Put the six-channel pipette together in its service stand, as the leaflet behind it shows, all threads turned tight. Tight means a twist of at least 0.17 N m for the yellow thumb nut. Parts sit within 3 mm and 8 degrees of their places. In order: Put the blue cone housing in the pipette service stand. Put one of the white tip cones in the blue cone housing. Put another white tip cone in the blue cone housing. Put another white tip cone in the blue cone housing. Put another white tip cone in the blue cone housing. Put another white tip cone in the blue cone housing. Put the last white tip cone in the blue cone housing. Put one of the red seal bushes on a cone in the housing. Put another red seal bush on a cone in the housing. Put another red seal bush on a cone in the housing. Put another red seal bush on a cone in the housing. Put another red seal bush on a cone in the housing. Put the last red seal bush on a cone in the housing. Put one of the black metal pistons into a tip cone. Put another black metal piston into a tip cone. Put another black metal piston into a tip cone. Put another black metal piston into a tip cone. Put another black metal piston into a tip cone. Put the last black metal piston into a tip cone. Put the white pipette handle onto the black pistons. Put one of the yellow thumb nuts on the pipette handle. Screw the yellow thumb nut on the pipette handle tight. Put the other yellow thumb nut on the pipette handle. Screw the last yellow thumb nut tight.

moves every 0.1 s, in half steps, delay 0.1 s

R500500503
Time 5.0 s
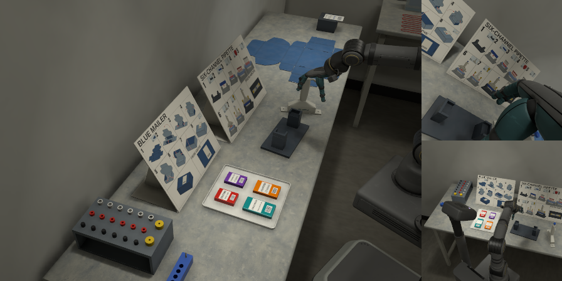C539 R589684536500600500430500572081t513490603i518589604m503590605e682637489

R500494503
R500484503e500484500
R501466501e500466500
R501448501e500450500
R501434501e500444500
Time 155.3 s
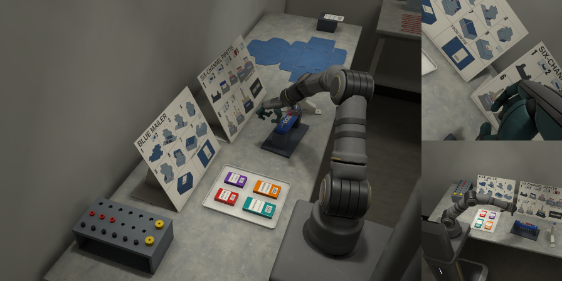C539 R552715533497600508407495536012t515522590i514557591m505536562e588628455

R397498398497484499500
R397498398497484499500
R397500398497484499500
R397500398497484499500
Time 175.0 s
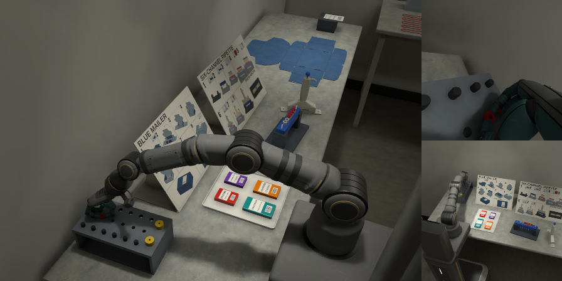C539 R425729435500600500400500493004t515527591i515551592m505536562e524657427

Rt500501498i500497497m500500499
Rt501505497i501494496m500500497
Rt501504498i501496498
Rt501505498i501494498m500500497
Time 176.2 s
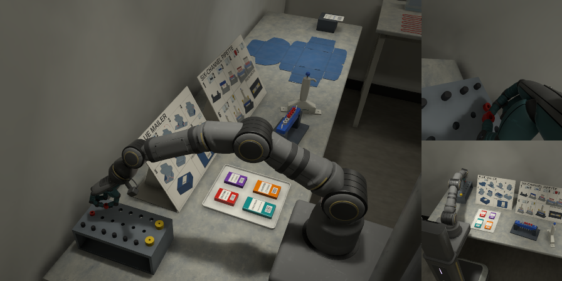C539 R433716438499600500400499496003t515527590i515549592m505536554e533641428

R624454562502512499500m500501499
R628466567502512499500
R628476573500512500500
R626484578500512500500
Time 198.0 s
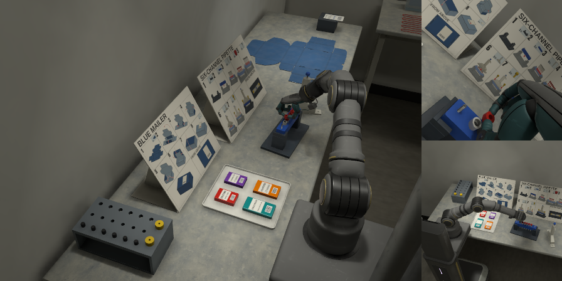C539 R575720550494600500414495550004t515527590i515549591m506537553e593644468

hold
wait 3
R497500497
hold
hold
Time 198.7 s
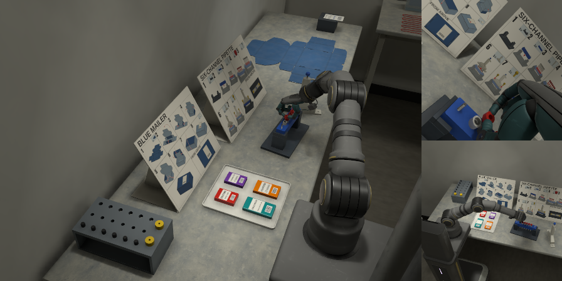C539 R575720550494600500414495550004t515527590i515549591m506537553e593644468

hold
hold
R497502499498500494500
R497506499492500486500
R495510498488500479500
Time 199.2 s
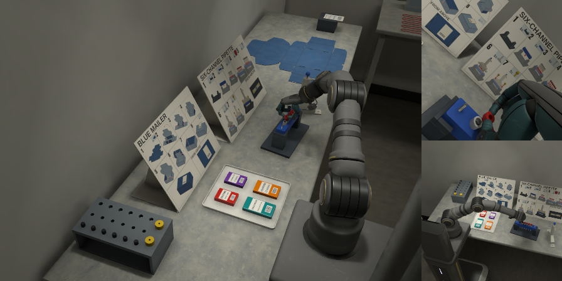C539 R575720550497600499414497550004t515527590i515549591m506537553e592644468

R493512498484500474500
R495512498486500475500
R497512499491500482500
R497510499
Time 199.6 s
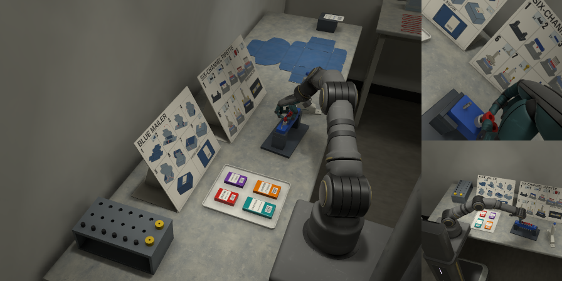C539 R575722549509599492414512550004t515527590i515549591m506537553e587646470

R494506502
R493504503501500502500
R496502501503500507500
R500502500508500514500
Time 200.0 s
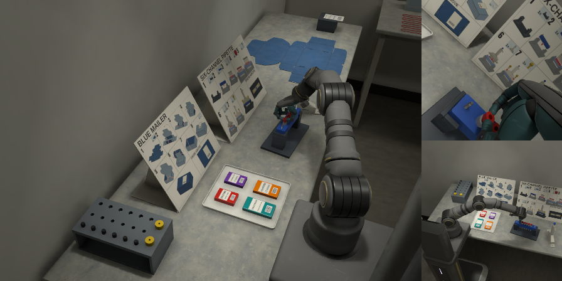C539 R574723550510599491414513550004t515527590i515549591m506537553e587647470

R503504497512500519500
R503504497515500522500
R503504497512500521500
R502502499511500517500
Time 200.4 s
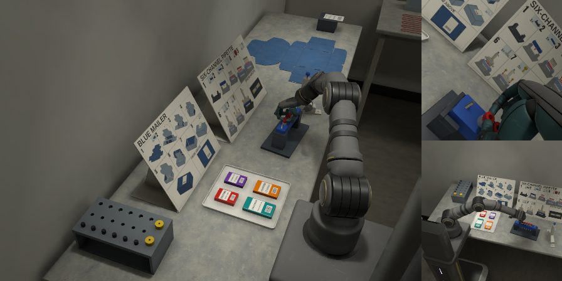C539 R574724549498600498413500550004t515527590i515549591m506537553e591645469

hold
hold
R499500498501500502500
hold
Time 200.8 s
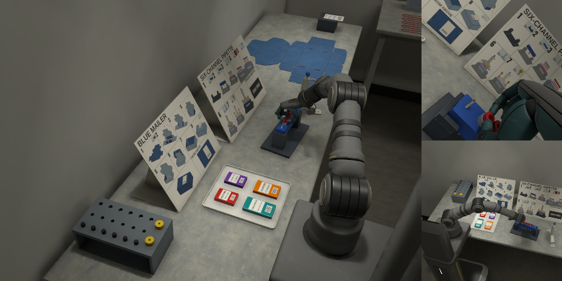C539 R574724549494600501414494550004t515527590i515549591m506537553e593645468

hold
hold
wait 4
R498502501t501504498i501496498
Rt500501500i500499500
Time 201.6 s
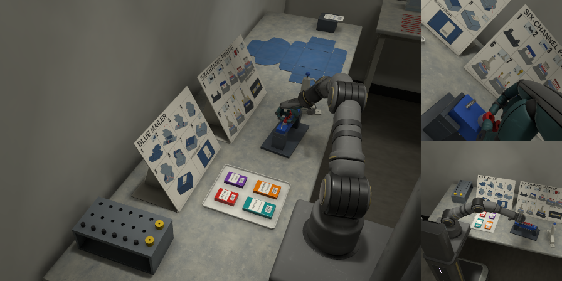C539 R574724549494600501414494550004t515527590i515549591m506537553e593645468

Rt500499500i500501500
Rt500498500i500502500
R499500498t500497500i500502500
R499498498t500497500i500503500
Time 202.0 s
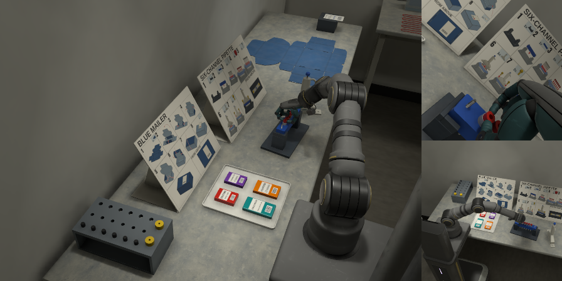C539 R574725549494600501414494550007t515525590i515551592m506537553e593646469

R499486498i499503500
R494472496t499500500i499504500m500499504
R480458482499502498500m500500505
R462452461499504496500m500500505
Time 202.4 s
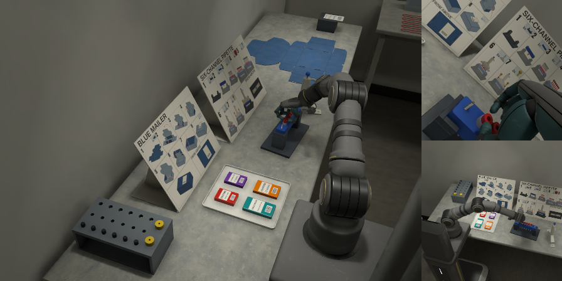C539 R573721548494600501414494550010t514523590i514555592m506537556e593643467

R438458434495506493500m500500505
R421468415494508489500m500500504
R409480402491510486500
R405488397490510485500
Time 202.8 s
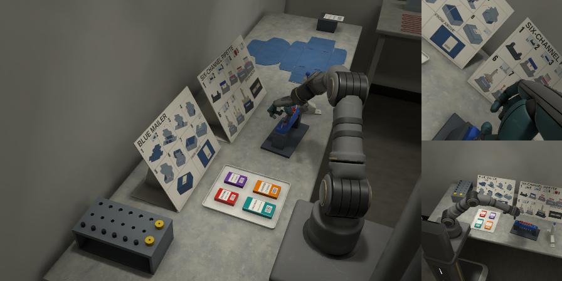C539 R563716536499600498416500554010t514523590i514556592m506537561e587630457

R405492395489508483500m500500501
R405494395489508483500
R403496396487508483500
R403498396487510483500
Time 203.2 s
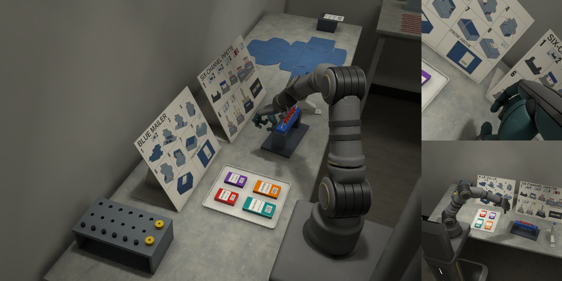C539 R548714519508599492419511558010t514523590i514556592m506537562e579622446

R403498396488510485500
R405498397491510486500
R405498395491510488500
R405498395492510490500
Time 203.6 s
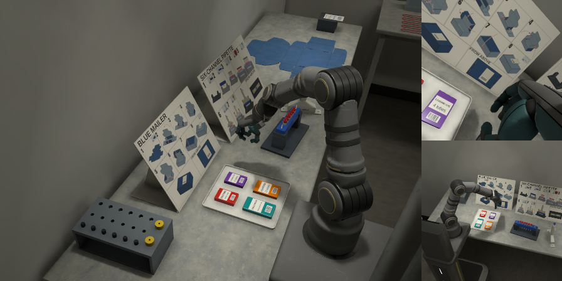C539 R532714502515598486424521561010t514523590i514556592m506537562e573618436

R403500396493510492500
R405500397493510494500
R405500397496510495500
R405500397497510499500
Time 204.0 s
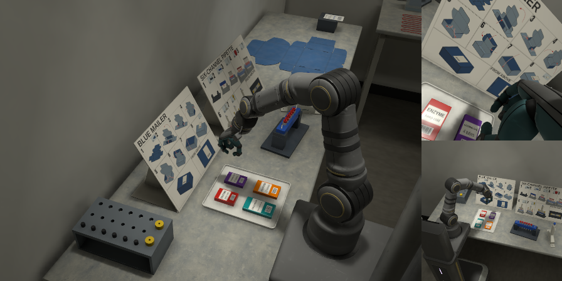C539 R517714485519597482428526564010t514523590i514556592m506537562e569616429

R406502394500510500500
R406502394501512504500
R406502394504512505500
R406502394507512508500
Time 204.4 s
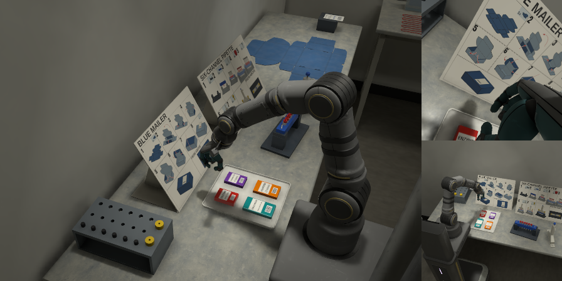C539 R502715467517597482432525569010t514523590i514556592m506537562e565616423

R406504394508510510500
R406504392510510509500
R406506392511510511500
R408508392512512510500
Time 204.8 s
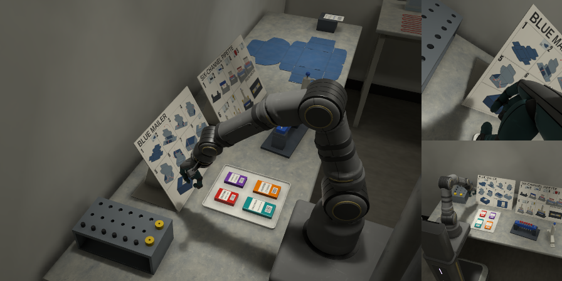C539 R487715450512598486435518573010t514523590i514556592m506537562e559618416

R408510394513512512500
R408512394513510512500
R408514394513510512500
R408516394513510512500
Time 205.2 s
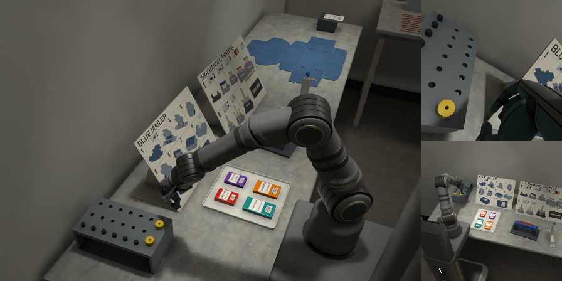C539 R472717433506600493438509578010t514523590i514556592m506537562e550622406

R412518398512510510500
R418522407509508507500
R432530421507508506500
R447536439
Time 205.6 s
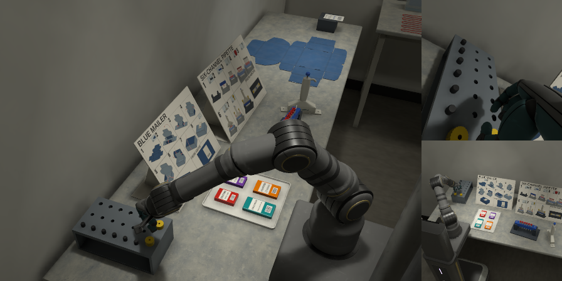C539 R458721417501600499442501582010t514523590i514556592m506537562e541631397

R466528462
R485516482501502502500
R494504496
hold
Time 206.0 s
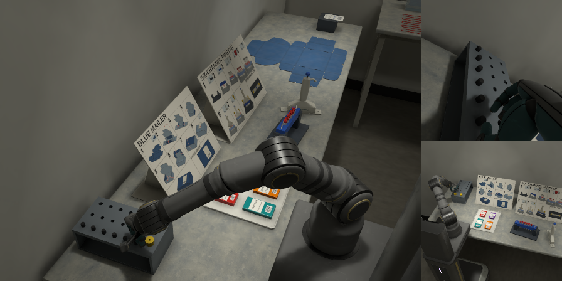C539 R454725412500600500444500583010t514523590i514556592m506537562e538636394

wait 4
R501498504
R502496506
hold
R501498504
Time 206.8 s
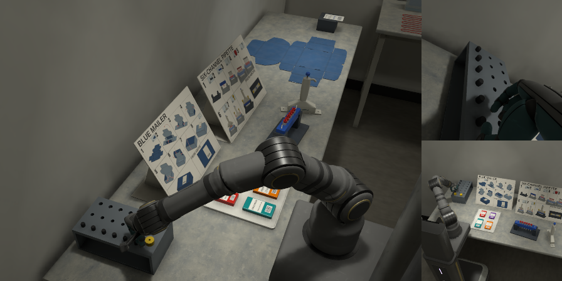C539 R454724412500600500444500583010t514523590i514556592m506537562e538636394

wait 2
R501504502
R501510502
R501520502
R501526502
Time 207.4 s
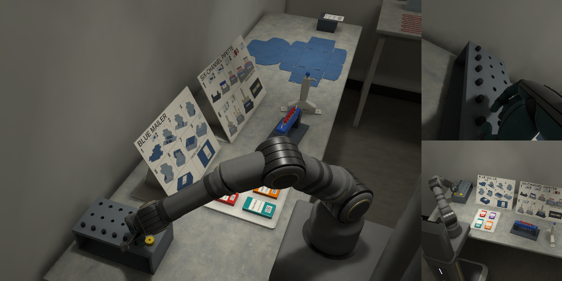C539 R454725412500600500444500583010t514523590i514556592m506537562e537636393

R501524502
R500518500t500502501i500497500
Rt501505500i501495500
Ri501495500
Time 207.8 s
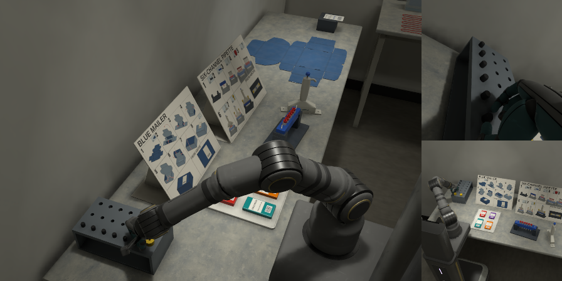C539 R454729412500600500444500583009t514524590i515554592m506537562e536638393

Ri500495500
Ri500495500
Rt500497500i500499499
Rt500500499i501497498m500500499
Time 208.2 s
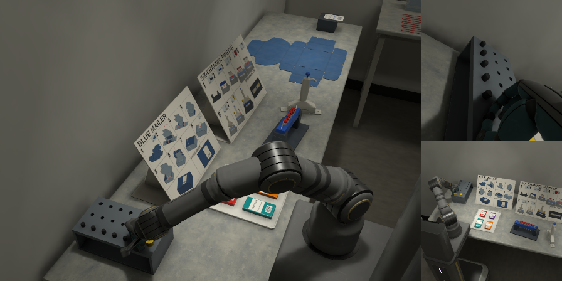C539 R454729412500600500444500583003t515527590i515549592m506537562e536638393

Rt500504498i501495497m500500497
Rt500506497
Rt501507497i501494497m500500497
R501500502m500500497
